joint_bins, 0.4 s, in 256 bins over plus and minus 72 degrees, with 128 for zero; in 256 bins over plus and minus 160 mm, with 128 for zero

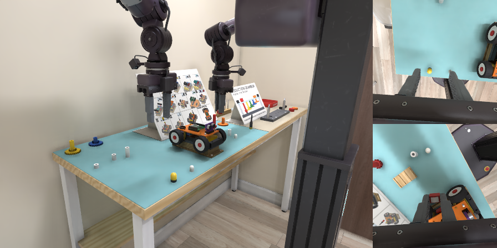R joints 82 36 -112 125 -72 -21 116, 301 -117 139, 0 -1 -100, -87 49 -1, 19. L joints 100 61 -125 136 -68 -15 -19, 295 222 180, 0 0 -100, 0 -100 0, 53. Torso joints 853. Base. Camera -200 694 364, 61 -74 -29, -77 -64 1

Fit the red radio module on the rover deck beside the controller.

133 94 130 105 129 142 98 21 128 128 128 128 128 128 128 123 128 128 128 128
